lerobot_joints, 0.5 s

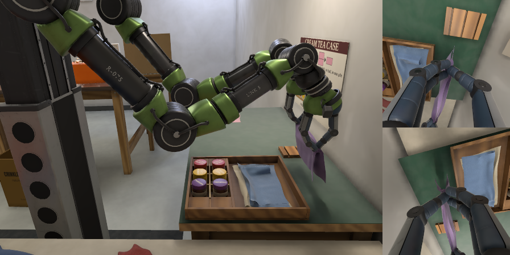R joints -16 32 88 -14 -82 -161, 678 -78 177, 0 -1 -100, -99 11 0, 0, tips 0 -4 146, 12 8 147, -12 8 147. L joints -10 31 89 -9 -81 -167, 686 130 178, 0 -1 -100, 100 8 -1, 0, tips 0 10 145, 12 0 146, -12 -2 146. Torso joints 670. Base. Camera 407 -751 487, -9 93 -35, 100 8 -5
{"right_j1.pos": -16.1, "right_j2.pos": 31.7, "right_j3.pos": 88.0, "right_j4.pos": -14.4, "right_j5.pos": -82.1, "right_j6.pos": -160.8, "right_grip.pos": 0, "right_thumb_x.pos": 0.0, "right_thumb_y.pos": -3.5, "right_thumb_z.pos": 145.9, "right_index_x.pos": 11.5, "right_index_y.pos": 7.6, "right_index_z.pos": 146.6, "right_middle_x.pos": -11.5, "right_middle_y.pos": 8.2, "right_middle_z.pos": 147.3, "left_j1.pos": -10.1, "left_j2.pos": 31.2, "left_j3.pos": 89.1, "left_j4.pos": -9.2, "left_j5.pos": -81.4, "left_j6.pos": -166.9, "left_grip.pos": 0, "left_thumb_x.pos": 0.0, "left_thumb_y.pos": 9.9, "left_thumb_z.pos": 144.8, "left_index_x.pos": 11.5, "left_index_y.pos": -0.4, "left_index_z.pos": 146.0, "left_middle_x.pos": -11.5, "left_middle_y.pos": -2.2, "left_middle_z.pos": 146.0, "t1.pos": 669.5, "forward.pos": 0.0, "left.pos": 0.0, "turn_left.pos": 0.0}

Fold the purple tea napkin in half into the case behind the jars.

{"right_j1.pos": -12.9, "right_j2.pos": 27.2, "right_j3.pos": 87.2, "right_j4.pos": -12.1, "right_j5.pos": -76.2, "right_j6.pos": -163.1, "right_grip.pos": 0, "right_thumb_x.pos": 0.0, "right_thumb_y.pos": 20.3, "right_thumb_z.pos": 131.4, "right_index_x.pos": 11.5, "right_index_y.pos": -10.7, "right_index_z.pos": 137.3, "right_middle_x.pos": -11.5, "right_middle_y.pos": -11.3, "right_middle_z.pos": 137.7, "left_j1.pos": -13.7, "left_j2.pos": 28.1, "left_j3.pos": 85.7, "left_j4.pos": -11.7, "left_j5.pos": -75.6, "left_j6.pos": -162.5, "left_grip.pos": 0, "left_thumb_x.pos": 0.0, "left_thumb_y.pos": -11.9, "left_thumb_z.pos": 133.4, "left_index_x.pos": 11.5, "left_index_y.pos": 15.2, "left_index_z.pos": 137.6, "left_middle_x.pos": -11.5, "left_middle_y.pos": 13.6, "left_middle_z.pos": 137.3, "t1.pos": 669.5, "forward.pos": 0.0, "left.pos": 0.1, "turn_left.pos": 0.0}
